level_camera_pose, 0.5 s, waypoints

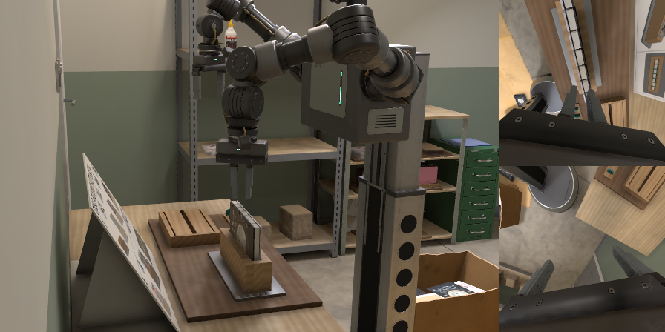R -122 242 1920, 0 100 0, -54 0 -84, 110. L -12 393 1338, 0 100 -1, -99 0 16, 19. Base. Camera 578, 0 24 97, 100 -1 0
R470560730500600500446500416110 L497598585500600499401500516019 B500500500

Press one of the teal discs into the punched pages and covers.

L497600605500600500429500570017
